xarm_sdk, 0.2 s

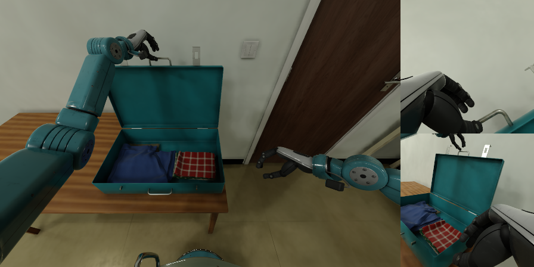R 369 -212 253, -6 59 -81, 93 34 17, 21, tips 15 29 125, 21 64 126, 4 64 125. L 771 186 491, 63 -34 -70, -74 -1 -67, 26, tips 15 -26 125, 21 -68 126, 4 -67 125. Base. Head 0 46. Camera 126 0 677, 70 0 -72, 0 -100 0
right.set_servo_cartesian([369.4, -212.3, 253.3, 168.0, -34.4, 116.8])
right.set_gripper_position(182)
right.move_thumb(15.0, 28.7, 124.9)
right.move_index(21.0, 64.2, 125.6)
right.move_middle(4.4, 64.4, 125.0)
left.set_servo_cartesian([770.8, 186.5, 491.3, -136.1, -15.0, -103.4])
left.set_gripper_position(231)
left.move_thumb(15.0, -26.4, 124.7)
left.move_index(21.1, -67.5, 125.9)
left.move_middle(4.2, -67.5, 125.1)
base.move(0.0, 0.0, 0.0)
head.move(0.0, 45.7)

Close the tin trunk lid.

right.set_servo_cartesian([369.4, -212.3, 253.3, 168.1, -34.3, 116.9])
right.set_gripper_position(186)
right.move_thumb(15.1, 29.0, 124.3)
right.move_index(21.0, 64.6, 125.9)
right.move_middle(4.4, 64.0, 124.8)
left.set_servo_cartesian([773.8, 184.4, 487.3, -136.1, -14.9, -103.5])
left.set_gripper_position(226)
left.move_thumb(15.1, -26.5, 124.7)
left.move_middle(4.2, -68.2, 125.1)
base.move(0.2, 0.2, 0.0)
head.move(0.0, 45.6)
